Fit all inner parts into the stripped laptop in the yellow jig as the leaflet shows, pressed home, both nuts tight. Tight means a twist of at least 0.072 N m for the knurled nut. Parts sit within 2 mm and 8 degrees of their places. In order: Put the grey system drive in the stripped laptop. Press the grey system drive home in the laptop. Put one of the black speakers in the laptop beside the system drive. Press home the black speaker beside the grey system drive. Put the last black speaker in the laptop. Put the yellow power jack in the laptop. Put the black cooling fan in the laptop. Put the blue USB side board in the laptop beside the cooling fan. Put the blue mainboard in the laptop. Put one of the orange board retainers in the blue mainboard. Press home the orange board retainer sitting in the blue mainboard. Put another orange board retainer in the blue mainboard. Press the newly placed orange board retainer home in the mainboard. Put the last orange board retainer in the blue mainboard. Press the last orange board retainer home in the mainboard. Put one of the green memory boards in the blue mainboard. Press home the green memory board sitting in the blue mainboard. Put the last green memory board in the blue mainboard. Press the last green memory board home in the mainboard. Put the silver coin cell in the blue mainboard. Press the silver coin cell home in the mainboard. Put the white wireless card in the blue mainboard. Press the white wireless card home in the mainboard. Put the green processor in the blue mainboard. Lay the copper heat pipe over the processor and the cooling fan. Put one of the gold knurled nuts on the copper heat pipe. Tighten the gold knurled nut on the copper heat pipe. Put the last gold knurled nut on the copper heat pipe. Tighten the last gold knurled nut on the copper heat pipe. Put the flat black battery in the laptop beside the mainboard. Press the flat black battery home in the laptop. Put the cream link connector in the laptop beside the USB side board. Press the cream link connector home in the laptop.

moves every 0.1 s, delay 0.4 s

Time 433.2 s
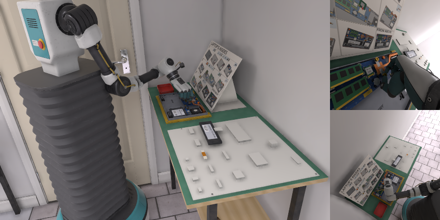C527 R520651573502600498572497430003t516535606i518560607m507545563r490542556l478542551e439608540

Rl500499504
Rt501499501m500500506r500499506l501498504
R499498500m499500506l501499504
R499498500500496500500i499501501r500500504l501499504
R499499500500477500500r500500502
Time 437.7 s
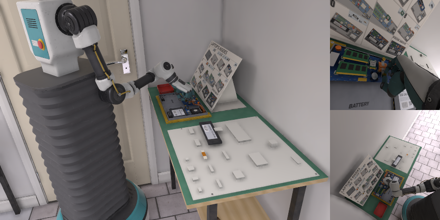C527 R520651572502600500590498457001t517536606i519558608m506545562r490543556l478541551e435610531

Rt500496501
hold
Rt501499500i500501500m500499503r500499502l500499501
Ri500501500m500499507r500500504l500499504
R499499500500497499500t501500500m500498507r500499503l500499503
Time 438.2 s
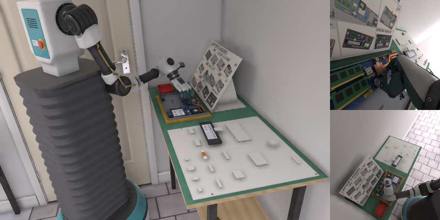C527 R520651573502600498571497430005t516533606i518561608m506545562r490543556l478541551e439607540

R500499499500479500500m500499507r500498506l501499506
R500499499500457500500t500499500m500500505r500498505
R499498498500445500500m500501504
R499498499501443499500r500500502l500500502
R500498500501443499500r500500502
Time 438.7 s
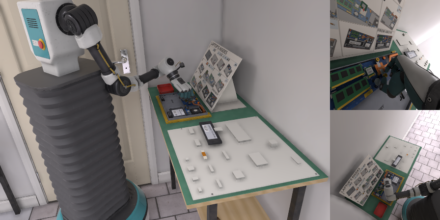C527 R521651573502600498580497439006t517532607i518562608m506543570r490541560l478540555e438608538

R500498501501444500500
R500498501500447500500
R500498501501451500500
R500498502501453500500
R500498501501454500500
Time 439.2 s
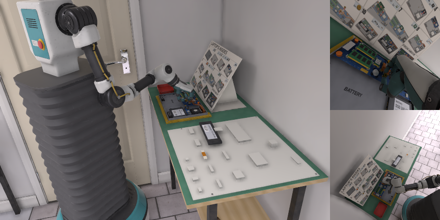C527 R521651573503600501593497536007t517531606i518563608m506544574r490540565l478539559e437610510

R500498501501455500500
R500498501500455501500
R500497502500455501500
R500497502501453501500
R499498501501451501500
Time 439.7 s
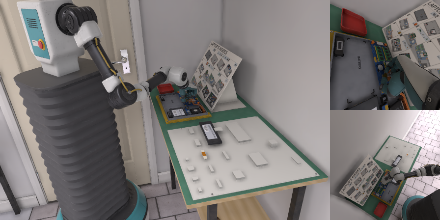C527 R521652573502600503533497594007t517531607i518563608m506544574r490540566l478539559e455600496

R499497501500448500500t500504500i500496500
R499497502500447500500t500503499i500497499
R498497502500448501500t500504500i500496500
R497497501499465501500t500501499i500497498
Rt501504498i501494497m500500497r500500497l501500498
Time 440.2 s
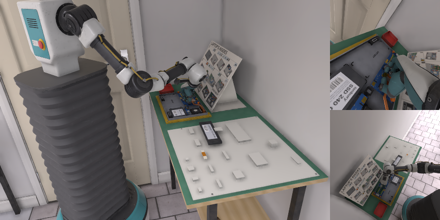C527 R521652574499600503449497586006t517532607i518562608m506544574r490540566l478539559e470594512

R498498498499514501500t501507496i502492495
R499498498500538500500i501493496m500500497r500500497l501500497
R499498497500550500500t501508496i502493496m500500497r500500497
R498498498500553500500i501492497m500500497r500500497l500500498
R498498499500552501500m500500497r500500497l500500498
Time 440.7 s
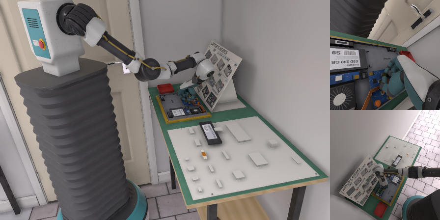C527 R521651575497600502418497557000t518535605i519558607m506544572r490540564l479540558e475590528

R497498499501549501500m500500497r500500497l500500498
R497498500501548500500
R497498500501546500500t501506497i501494497m500500497r500501497l500501498
R497498501501545500500t501505497i501495497m500500497l500501498
R497499501500545500500t502503498i501496498
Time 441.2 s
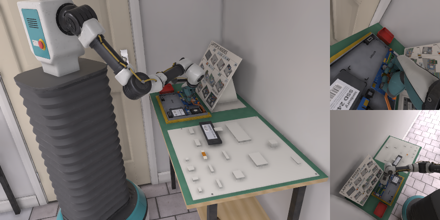C527 R522651574500600503495497600000t517536606i518558608m506544567r490540560l479540555e463597499

R497499501500547499500i501497498m500501498r499501499l500501498
R498498501500548499500t502503499r499502499l500501499
R498498502500550500500m500501500
R498499502499553500500t501504499i500496498r500501500
R498499502499556500500
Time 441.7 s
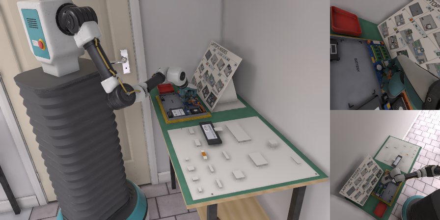C527 R521651573502600503570497571001t517535606i519558608m506544563r490541557l478541552e445606500

R498499502499558499500t501505498
R499499503499559499500i501495498
R499499503499557500500i501496498r500501499
R499499503500542500500t501502499i500498499r500500499
R500499502499519499500t500499500i500501500r500499500
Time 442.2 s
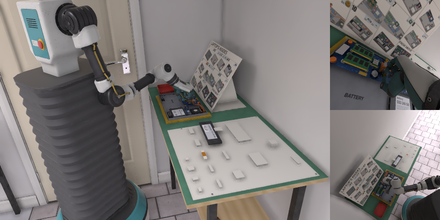C527 R520651572503600499596497471001t517536606i518558608m506545563r490543556l478542551e434611525

Rt501497501i500502500r500500501
R500498501500501500500t501496501i500503500
Rt501497500
Rt500499500i499502500m500500502r500499501l500499501
Rm500499505r500498504l500500503
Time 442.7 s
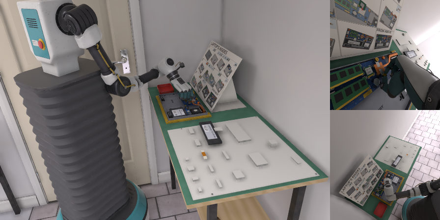C527 R520651573503600497572496431003t516534606i518559608m506545563r490542556l478542551e439608540

Rm500500506r500500504l500499503
Rm500500506r500499504l501497504
Rt500499500m500500506l501498504
Rm500499504r500500502l500500503
Rm500499503r500500502l500501503
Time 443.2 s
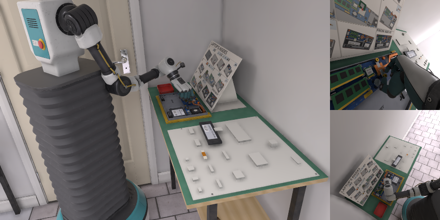C527 R521651573502600498572497430006t517532606i518562608m506544568r490541560l478541554e439607540

R499499500500499500500r500500502l500500502
R499499500500483500500r500500502
R499499500500461500500r500500502
R499499499500447500500l501500501
R500498498500442499500r500499501
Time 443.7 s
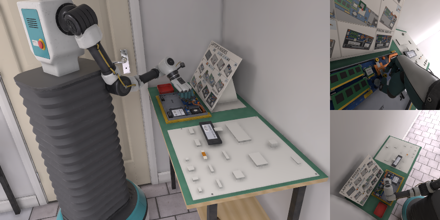C527 R521651573502600498572497431007t517531606i518562608m506543574r490541564l478539559e439607540

R500498499501442499500
R500498500501445500500
R500498501501447500500
R500498502501451500500
R500498502501453500500
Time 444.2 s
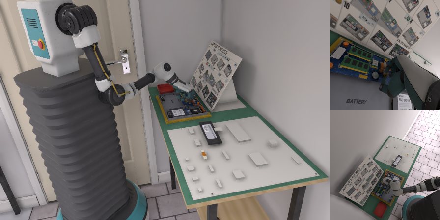C527 R521651573503600500599497513007t517531606i518562608m506543574r490540566l479539560e435611517

R500498501501454500500
R500498501501455500500
R500498501500455501500
R500498502500455501500
R500498502500454501500
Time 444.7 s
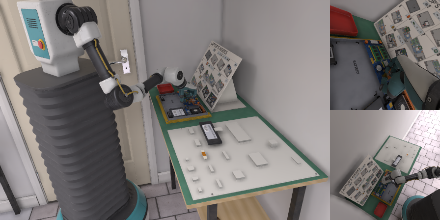C527 R521651573502600503551497586007t517531606i518562608m506543574r490540566l479539560e450603497

R499497501501451501500
R499497501501449501500t501503500i501496500
R499497502500447500500t501502499i501498499
R498498502499448500500t500502500i500498500
R497497501499461501500t500501499i500498498
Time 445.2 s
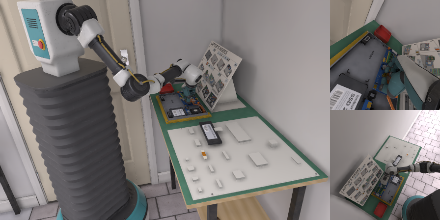C527 R521652574499600503469497595007t517531606i518562608m506543574r490540566l479539560e467595505

R497496500499481501500t501504498i501494497m500500498r500500498l500500498
R498497499499508501500t501508497i502491496m500500497r500500497l500500497
R499498498499534500500t501507497m500500497l501500497
R499499497500548500500m500500497r500500497l501500497
R499499497500552500500t501507497i501493497m500500497r500500497
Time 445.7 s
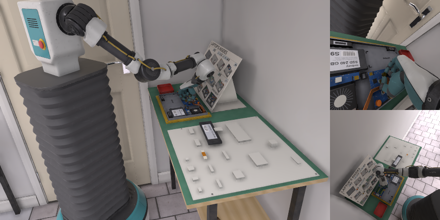C527 R521651575497600502413496549002t518534605i518559607m506543574r490540565l479539559e476588531

R498499498500552501500m500500497l500500498
R497499499501550500500i501492496m500500497r500500497l500500498
R497500499501549500500m500500497l500500498
R497500500501546500500m500500497r500501497l500501498
R497500500501545500500t502506497i501493497m500500497l500501498
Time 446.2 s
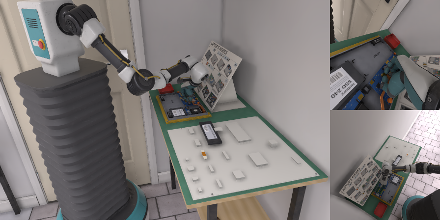C527 R522651574499600502473497596000t517536605i519558607m507543568r490540561l479539555e467595505

R497500501500545500500i501494497m500501498
R497500501500547500500m500501498r499501499l500501499
R497500502500547500500t502505497m500501499l500501499
R497500502500549500500m500501499r499501499
R497500502500553500500t502505498i500495498r500501499l500501499
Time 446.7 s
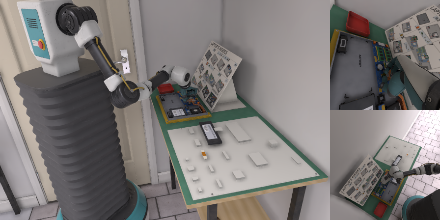C527 R522651573502600503554497584000t517535605i519558607m507544564r491541557l479540552e450603497

R498500503500557500500r500502499
R498500503499558500500
R498500503499558500500t502504498i500497498
R499500504499558499500t502502499i500498499m500500501r500500501l501500501
R499500504499545499500t501501500i500499500
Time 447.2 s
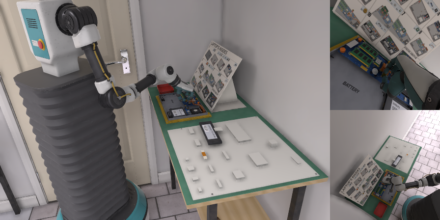C527 R521651572502600501600497507001t517535605i518557607m507545563r490542556l478542551e435611518

R500499503499523499500t500500501i500499500m500500499r500500499l499500500
R500499502500507500500t500498500i500502500m500500499r500500499l500500499
Rt500496500i500503499
Ri500503500
Rt500498500m500499504r500499502l501499502
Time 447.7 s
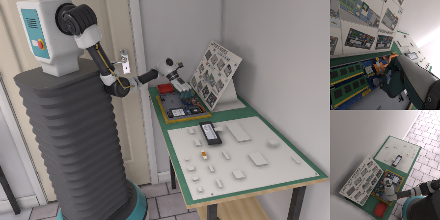C527 R520651573503600498573496431002t517535605i518558608m506545563r490543557l478542552e439608539

Rt501500501i500501501m500498507r500499504l500499503
Rm500499508r500497505l501498506
Ri500501500m500500506r500499506l500499504
Rm500500505
Rr500500504l500500502
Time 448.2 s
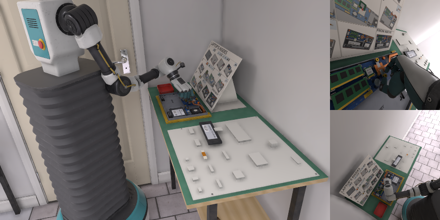C527 R520651573503600498572497430006t517531605i518561607m507544566r490542558l478541552e439607540

hold
Rm500500501r500500502l500500502
hold
Rr500500501
Rl501500501
